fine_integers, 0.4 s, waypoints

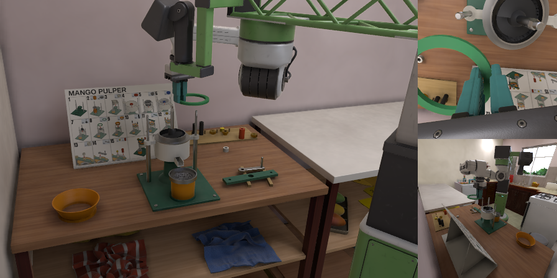R 698 -84 285, 0 0 -100, 27 96 0, 14. Base. Camera -175 910 703, 55 -74 -40, -79 -61 4
69752,-8437,28477,-4356,-31092,53,1359,0,0,0

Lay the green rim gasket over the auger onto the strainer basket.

67780,2336,33329,-3349,-31183,-22,30,2,-3,-4
